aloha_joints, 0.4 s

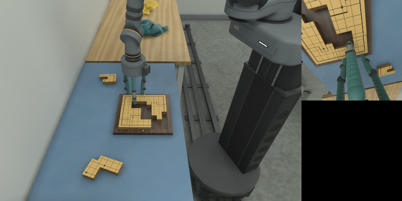R joints -14 52 75 96 -1 10 -141, 495 -181 30, 1 0 -100, 99 15 1, 61. Torso joints 883. Base. Camera 713 562 694, -27 -69 -67, -93 37 1
[-0.247, 0.909, 1.313, 1.677, -0.013, 0.172, -2.458, 0.47, 0.883, 0.000, 0.000, 0.000]

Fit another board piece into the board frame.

[-0.247, 0.910, 1.314, 1.677, -0.012, 0.170, -2.458, 0.59, 0.883, 0.000, 0.000, 0.000]
